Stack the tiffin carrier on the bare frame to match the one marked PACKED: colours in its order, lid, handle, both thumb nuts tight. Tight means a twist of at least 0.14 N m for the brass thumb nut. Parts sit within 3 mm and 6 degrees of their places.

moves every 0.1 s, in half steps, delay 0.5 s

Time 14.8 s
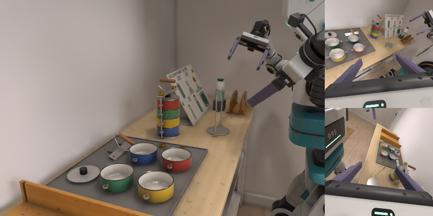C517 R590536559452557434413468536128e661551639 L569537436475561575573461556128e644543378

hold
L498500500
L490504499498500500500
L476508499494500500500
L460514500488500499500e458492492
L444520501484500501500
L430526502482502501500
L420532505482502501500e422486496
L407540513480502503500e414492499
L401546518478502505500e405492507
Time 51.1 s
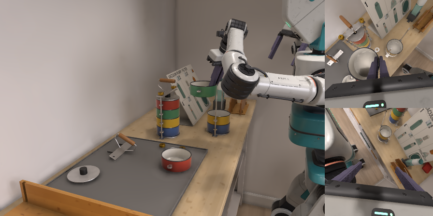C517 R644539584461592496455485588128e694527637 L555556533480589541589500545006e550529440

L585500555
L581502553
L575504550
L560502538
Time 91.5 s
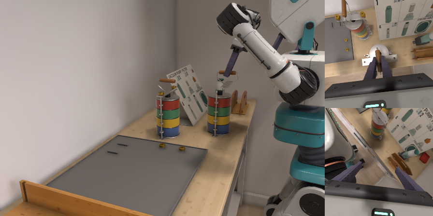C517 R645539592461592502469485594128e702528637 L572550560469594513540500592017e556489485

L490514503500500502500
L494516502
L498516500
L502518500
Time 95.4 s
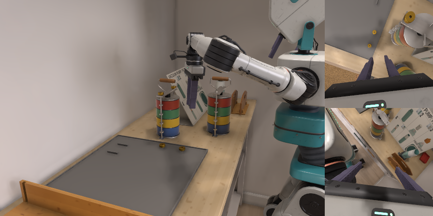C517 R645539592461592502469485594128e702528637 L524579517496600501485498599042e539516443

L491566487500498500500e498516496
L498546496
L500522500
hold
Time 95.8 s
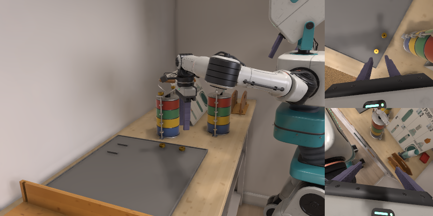C517 R645539592461592502469485594128e702528637 L518598507500600500478500598045e539526435

L500500500
hold
L500502500
L500510500
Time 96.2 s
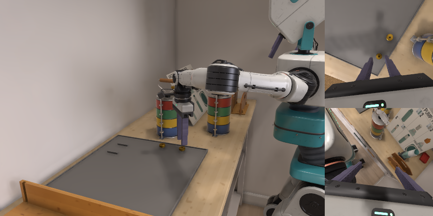C517 R646539592461592502469485594128e702528637 L516609506500600500478500597045e538529435

L500522502498500500500
L500528502
L500528502
L500526500
L500522500
L500512500
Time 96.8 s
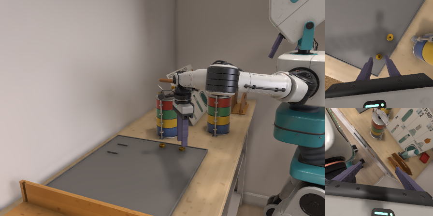C517 R646539592461592502469485594128e702528637 L516610506500600500478500597045e538530434

hold
hold
L500500500500500500460
L500500500500500500460
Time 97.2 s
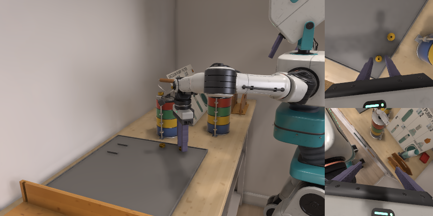C517 R646539592461592502469485594128e702528637 L517617506500600499478501597045e537532436

L500500500500500500460
hold
L500500500500500500475
hold
hold
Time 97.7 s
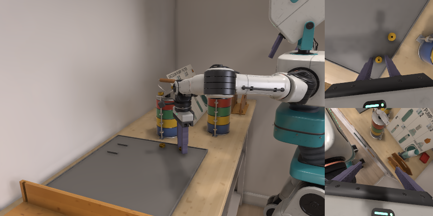C517 R646539592461592502469485594128e702528637 L517618506500600500478500597045e537532436

hold
L500476500
L500450500
L502424504
L505406510500498500500
L514402527500492500500e503458518
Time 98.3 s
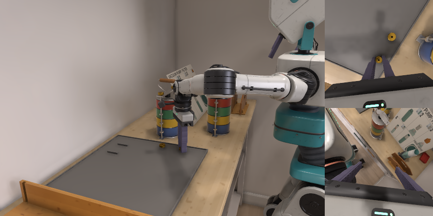C517 R646539592461592502469485594128e702528637 L517618506500600500478500597025e537532436

L526406544500488500500e498452536
L531410552498488498500e497454544
L533414554500488498500e499454550
L535416558500486500500
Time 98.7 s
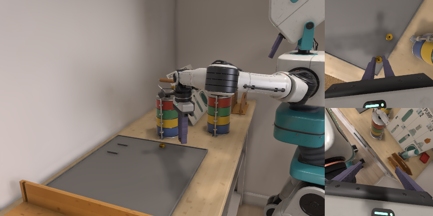C517 R645539592461592502469485594128e702528637 L517605506500600500477500597025e538529435

L537418560500484500500
L540424562500484500500
L544430567500484500500
L550436571500482500500
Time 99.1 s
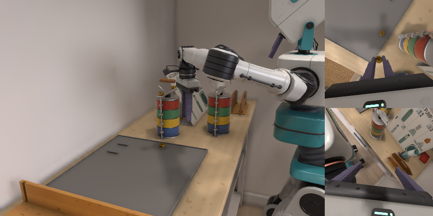C517 R646539592461592502469485594128e702528637 L523582517500600500468500595025e538517444

L554442573502480500500
L556448575502480500500
L558452575500480500500e532460574
L562458578500480500500e538462576
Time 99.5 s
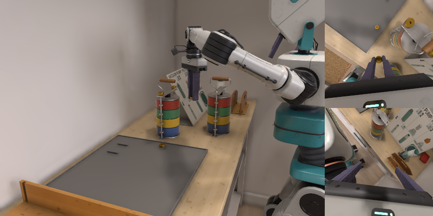C517 R645539592461592502469485594128e702528637 L532565531500600499457501590025e540507458

L564464580502478500500e542470577
L566476580502480500500
L570490578502482500500
L574506576502484500500
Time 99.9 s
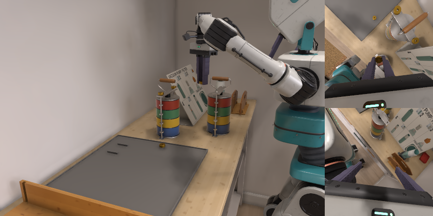C517 R645539592461592502469485594128e702528637 L545553548500600499443501582025e545498474

L572520574502486500500
L562538564500488498500
L551552551500490498500
L530552530502494500500
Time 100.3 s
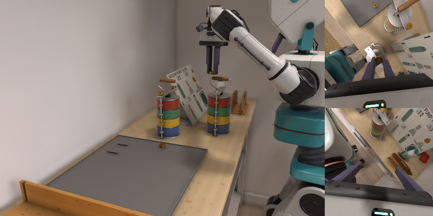C517 R645539592461592502469485594128e702528637 L560548565500600499431500573025e555493492

L511542511
L502522502
L500508500
hold
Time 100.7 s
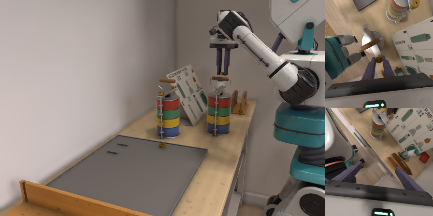C517 R646539592461592502469485594128e702528637 L574555580500600499424501566025e562495506

hold
L490500491500486500500
L485504483500474500500
L487508483500476500500
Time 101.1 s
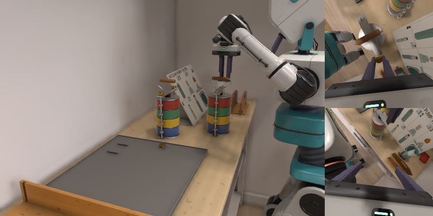C517 R645539592461592502469485594128e702528637 L575561581500600500424500565025e562497507

L491512489498484500500
L494512496498492500500
L498514498
L500514500
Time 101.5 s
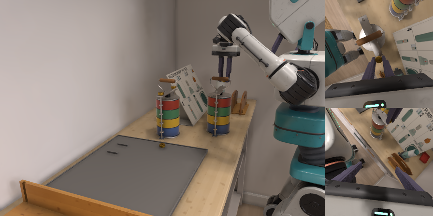C517 R646539592461592502469485594128e702528637 L574562580500600500419500559025e561496507

L500512500500508500500
L500508500500546500500
L500502500500588500500
L500502500500606498500
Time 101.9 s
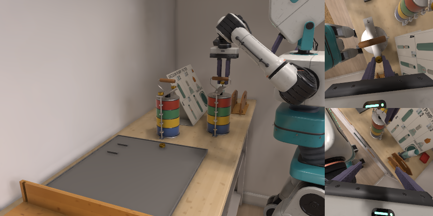C517 R646539592461592502469485594128e702528637 L572565578500600499414500551025e560496504

L498502500500610498500
L498502500500612500500
L498502500502610500500
L498502502500610500500
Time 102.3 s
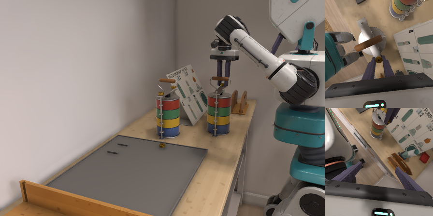C517 R646539592461592502469485594128e702528637 L572566578500600499436500577024e557499505

L498502502500610500500
L498502502500610498500
L500500502500610498500
L500500502502610500500e492514502
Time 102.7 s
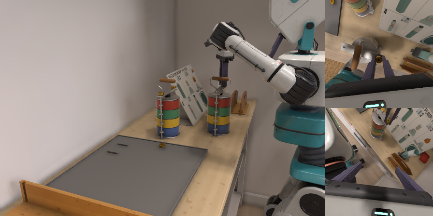C517 R646539592461592502469485594128e702528637 L572566578500600500514500599024e553505505

L500500502502610500500
L500500502502610498500
L500500502500610498500
L502500502500610500500
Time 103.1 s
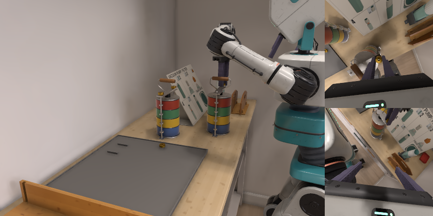C517 R646539592461592502469485594128e702528637 L572566578500600499577500564024e552509507

L502500502500610498500
L502500502500610498500
L502500502500610498500e502494498
L502500502500610498500
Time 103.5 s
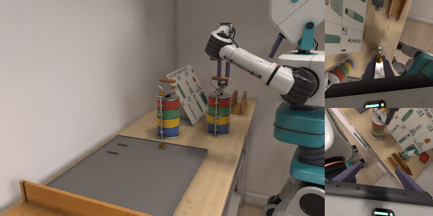C517 R645539592461592502469485594128e702528637 L572566578500600500597500476024e550513508

L502500500500610500500
L502500500500610500500e500500500
L502500500500610498500e502492498
L502500500500610498500
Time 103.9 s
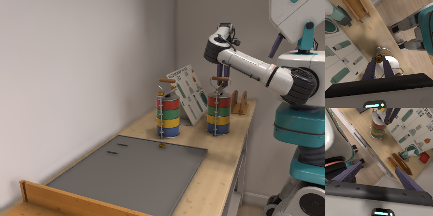C517 R645539592461592502469485594128e702528637 L572566578500600500547500412024e549515509

L502500500500610500500e500500500
L502500500500610500500e502492498
L502500498500604500500
L502500498500564500500
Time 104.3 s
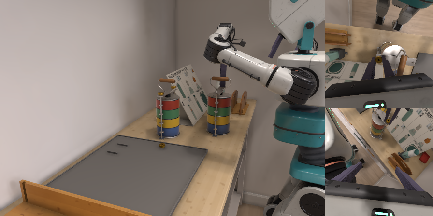C517 R645539592461592502469485594128e702528637 L572566578500600500476500403024e549516509

L500500498500522500500
hold
hold
L500500500500500498510
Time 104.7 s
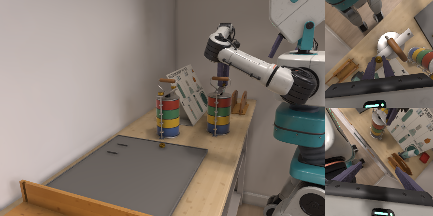C517 R646539592461592502469485594128e702528637 L572566578500600500408500461024e549516509

L500500500500500498508
hold
hold
L500500500500492500500
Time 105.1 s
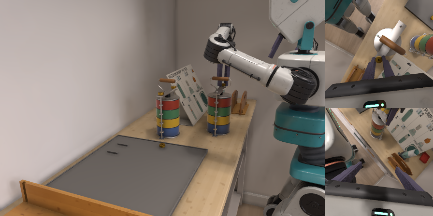C517 R646539592461592502469485594128e702528637 L572566578500600500405500470024e549516509

L500500500500452500500
L500500500500412500500
L500500500498394500500
L498500500498390500500e508476494
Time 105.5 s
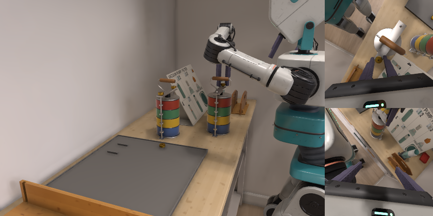C517 R646539592461592502469485594128e702528637 L572566578500600500405501470034e549516509

L500500500500390500500
L500498500500390502500
L500500500500390500500
L500500500500390500500
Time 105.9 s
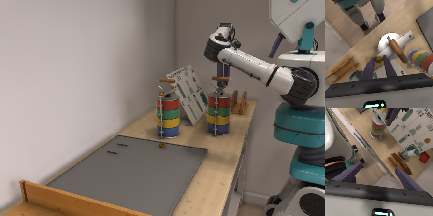C517 R646539592461592502469485594128e702528637 L572566578500600500435500424032e549514508

L500500498500390500500
L500500500500390500500e512474493
L500500500500390500500
L500498500500390500500
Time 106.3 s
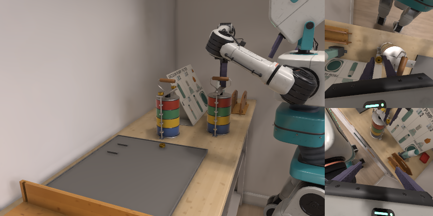C517 R646539592461592502469485594128e702528637 L572566578500600500513500401032e551509507

L500500500500392500500
L500500500500392500500
L502500500500390502500
L500500500500390502500e522472495
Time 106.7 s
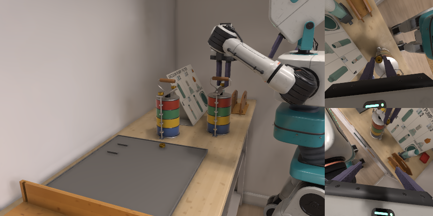C517 R646539592461592502469485594128e702528637 L572566578500600500576499435032e553506506

L500500500500390500500
L500500500500390500500
L500500500500390500500
L500500502500390500500e528472498
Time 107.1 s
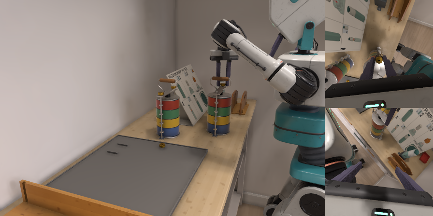C517 R645539592461592502469485594128e702528637 L572566578500600500599500513032e556501505

L500500500500390500500
L500498500500392500500
L500500500500392500500
L500500500500398500500
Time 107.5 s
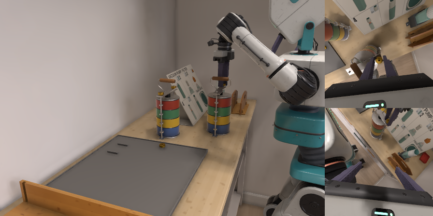C517 R645539592461592502469485594128e702528637 L572566578500600500557500582032e560496504

L500500500498436500500
hold
L500500500500498500500
L502500498500500500467
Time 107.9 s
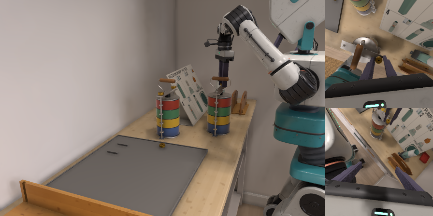C517 R645539592461592502469485594128e702528637 L572566578500600500467500594032e568489503

hold
L500500500
hold
hold
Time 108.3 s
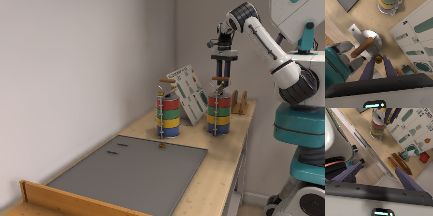C517 R645539592461592502469485594128e702528637 L572566578500600500442500581032e570487504

hold
L500500500500508500500
L500500500500548500500
L500500500500588500500
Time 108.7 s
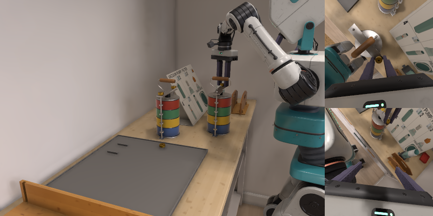C517 R646539592461592502469485594128e702528637 L572566578500600500441500581029e570487504

L500500500500606500500
L500500500500610500500e472520498
L500500500500610498500
L500500500500608498500
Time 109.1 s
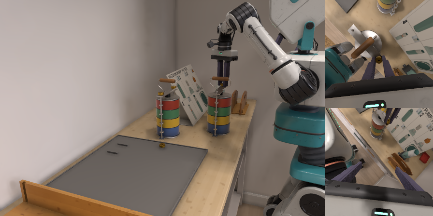C517 R646539592461592502469485594128e702528637 L572566578500600500448500585025e570487504

L500500500500608498500
L500500500500610500500
L500502500502610500500e482522501
L500502500500610498500
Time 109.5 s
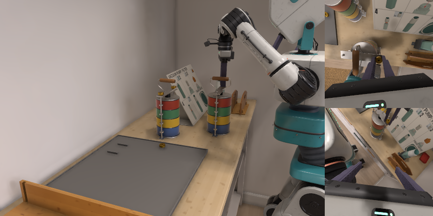C517 R645539592461592502469485594128e702528637 L572566578500600500525500597025e564492504

L500502500500610498500
L500502500500610498500
L500502500500610500500
L500502500500610500500e488518503
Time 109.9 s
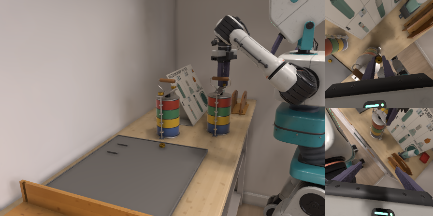C517 R646539592461592502469485594128e702528637 L572566578500600500593500537025e557499504

L498502500500610498500
L498502500500610498500
L498502500500610500500
L498502500500610500500
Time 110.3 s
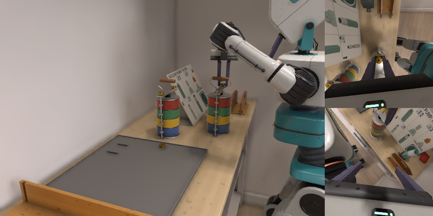C517 R646539592461592502469485594128e702528637 L572566578500600500590500456025e554505506

L498502500500610500500
L498502500500610500500e496514506
L500502500500610500500
L500502500500608500500
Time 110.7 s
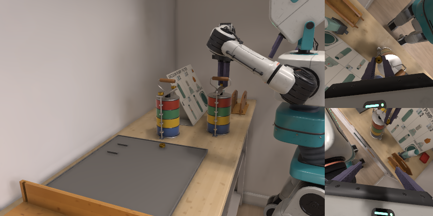C517 R646539592461592502469485594128e702528637 L572566578500600500537500407025e552508506

L500502500500610500500
L500502500500602500500
L500502500500564500500
hold
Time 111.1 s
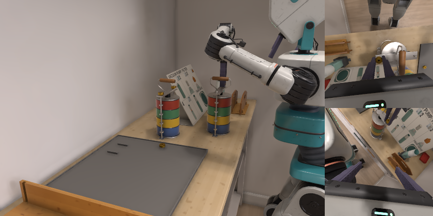C517 R646539592461592502469485594128e702528637 L572566578500600500447500415025e550513508

hold
L500502500500500500500
L500502500500500500510
L500502500500500500508
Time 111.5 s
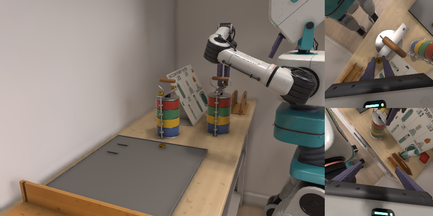C517 R646539592461592502469485594128e702528637 L572566578500600500405500468025e549517509

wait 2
L500498500500492500500
L500498500500452500500
L500500500500412500500
L500500500500394500500e506478492
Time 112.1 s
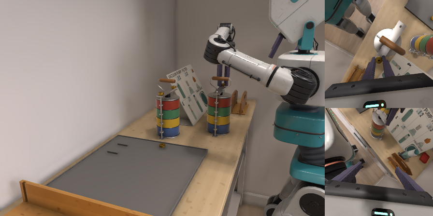C517 R646539592461592502469485594128e702528637 L572566578500600500405500470030e549517509

L500500500500390500500
L500498500500390500500
L500498500500390500500
L500500500500390500500
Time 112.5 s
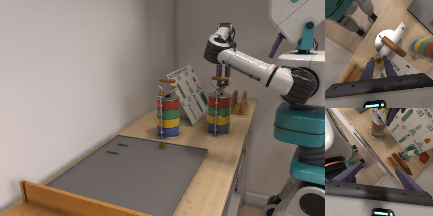C517 R646539592461592502469485594128e702528637 L572567578500600500410500456033e549516509

L502500500500390500500
L500500500500390500500e510474495
L500500500500390500500
L500500500500390500500
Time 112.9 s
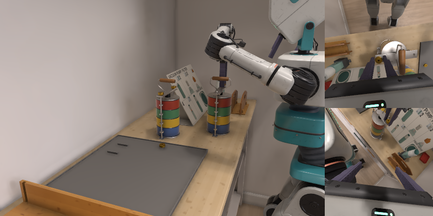C517 R646539592461592502469485594128e702528637 L572566578500600500471500404033e550512507

L500500500500390500500
L500500500500390500500
L502500500500392500500e518472495
L500500500500392500500
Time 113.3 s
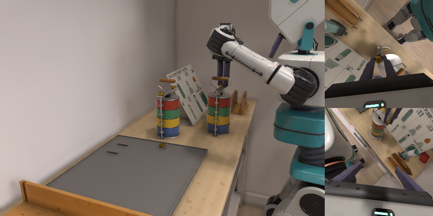C517 R645539592461592502469485594128e702528637 L572566578500600500552500415033e552508506

L500498500500390502500
L500498500500390500500
L500500500500390500500
L500500500500390500500
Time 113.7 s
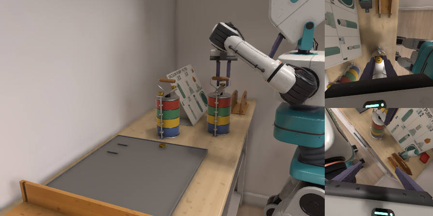C517 R645539592461592502469485594128e702528637 L572567578501600500600499492033e556501505

L500500500500390500500
L500500500498390500500e532472500
L500500500498392500500
L500498500500392502500
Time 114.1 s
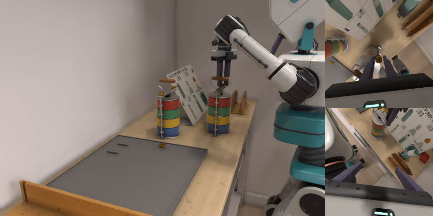C517 R646539592461592502469485594128e702528637 L572566578500600500573500569033e560496504

L500498500500398502500
L500500500500436500500
hold
L500500500500498500500
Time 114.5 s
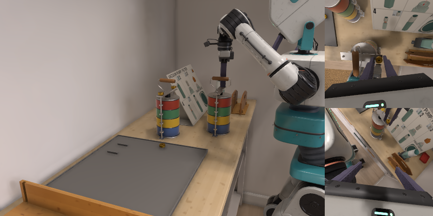C517 R645539592461592502469485594128e702528637 L572566578501600500497500600033e566490504

L500500500500500500467
hold
hold
hold
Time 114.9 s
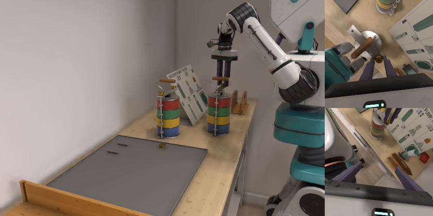C517 R646539592461592502469485594128e702528637 L572566578500600500442500581033e570487504

hold
hold
L500500500500508500500
L500500500500546500500
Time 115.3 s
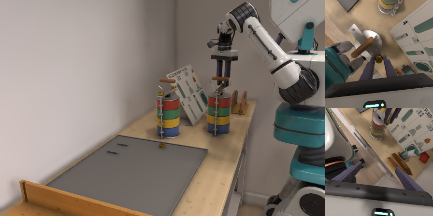C517 R646539592461592502469485594128e702528637 L572566578500600500441500581024e570487504

L500500500500588500500
L500500500500606500500
L500500500500610500500
L500500500500610498500e474522500
L500500500500610498500
